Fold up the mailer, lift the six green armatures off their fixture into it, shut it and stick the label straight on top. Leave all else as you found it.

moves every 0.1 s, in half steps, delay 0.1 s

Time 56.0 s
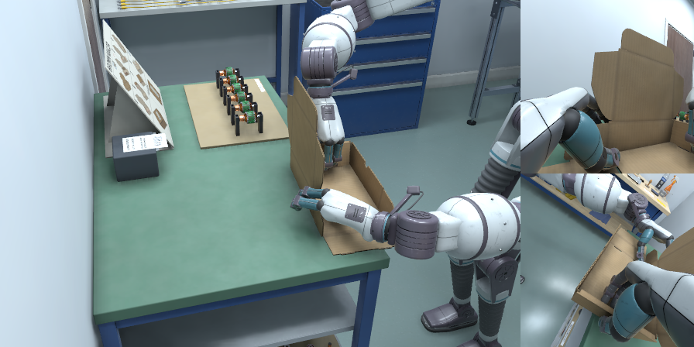C533 R545686552492597524518525405022t521539652i533581654m509582654e575623669 L534686494454556569584553513050t525474653i534404654m509404655e682685500

Rt502517495i499491498m499488496 Lt494512500
Rt502518495 Lt493513500
Lt493513500
Rt503519494i499491497m500490496 Lt492514500
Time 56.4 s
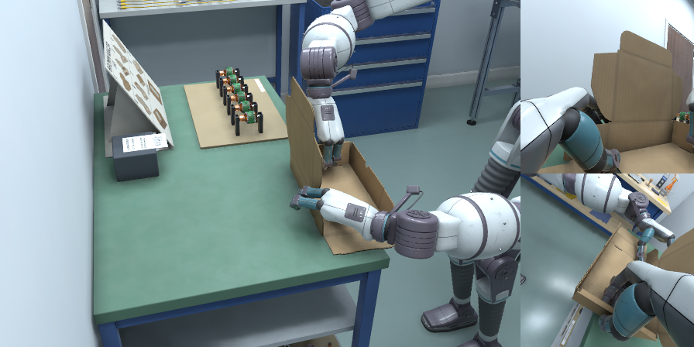C533 R545686553492597525518526405016t521542652i533578654m509578653e575623670 L534686494454556569584553513052t524476652i533404654m509403655e682685500

Rt502520493i499491497m500489496 Lt492515500
Rt501513496i500494498m500493497 Lt492515500
R500500490t500502500i500500501m499500500 Lt491516501
R501498486t500498501i500503501m499503501
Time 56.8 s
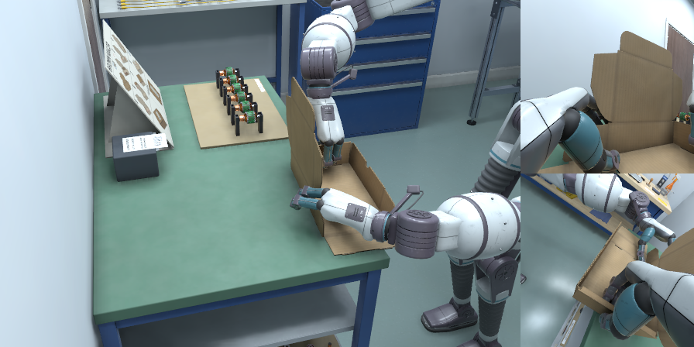C533 R545686553492597525518526405012t522543652i533575653m509575653e575623669 L534686494454555569584553513053t523477653i533404654m509403655e682685500

R501498486t499498500m500504501 Lt491517500i501500500
R501498491t499498501i501500501m501501502 L502512501t491518500
Ri501497500m501497501 Li501499500
R500496497i500496500 Lt490519499
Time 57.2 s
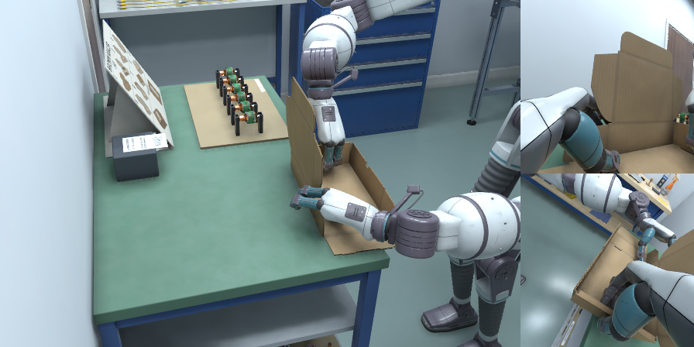C533 R546686551492596525518526405021t521536654i534576655m509577655e575623668 L534685494454555569584553513053t523477653i534404654m509403655e682684500

R498496499i500495500m500495500 Lt490520499
R497496500i500496500m500495500
Rt500502499i500495500m500495500 Lt489521499i500500501
R498498503t500502499i500495500m500495500
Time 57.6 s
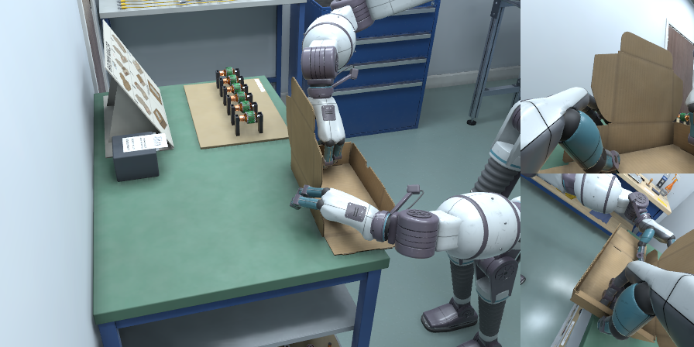C533 R546685551492597525518526405014t521537654i534571655m509571655e575623668 L534685494454555569584553513054t523477653i534403655m509403655e682684500

R498498503i500495500m500495500 Lt489522498i499501500
R498498506t501511498i499497499m499496498 Lt489523498
Rt502523493i498491495m499491494
R498500506t503533488i496485493m498485491 Lt488523498
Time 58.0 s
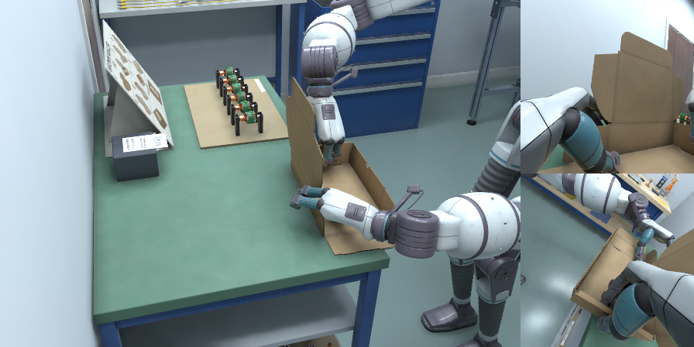C533 R546685552492597525518526405009t522540653i534570655m509570655e575623669 L534685494454555569584553514055t522479653i533404655m509403655e682685500

Rt504532487i496483493m498484491
hold
Rt504529488m499485492
Lt489520498
hold
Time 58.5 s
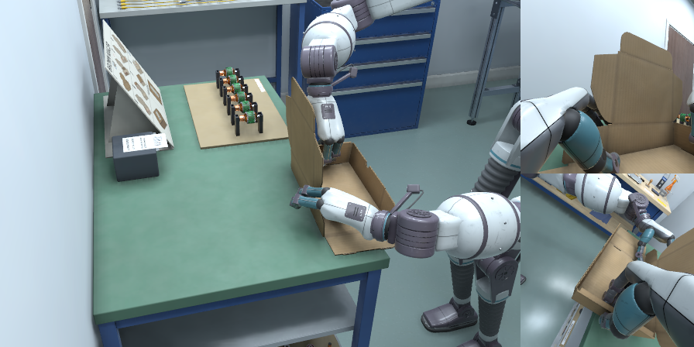C533 R546685552492597525518526405005t521543652i532568654m509568654e575623669 L534685494454555569584553514056t522480652i533404655m509403655e682685500

Lt489518498
Li501499500
L502504494t489516499
L501490486t489515499
L516482464490492497500t490513498
R498504499 L535484441482480494500t492507498
